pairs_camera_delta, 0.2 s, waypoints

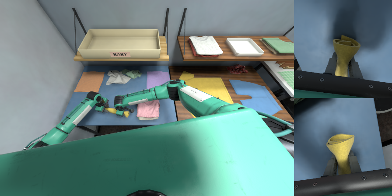R -202 127 835, -10 48 87, -22 84 -49, 26. L -342 102 850, 10 52 85, 22 -85 49, 26. Base. Camera 807, 0 -50 -87

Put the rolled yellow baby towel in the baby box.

R: position x=+1 y=-11 z=-17 rotation rx=-0.1 ry=+0.0 rz=+0.2 grip=-1 | L: position x=+0 y=-11 z=-17 rotation rx=+0.2 ry=-0.1 rz=+0.0 grip=-1 | base forward=+0 left=+0 turn_left=+0.0
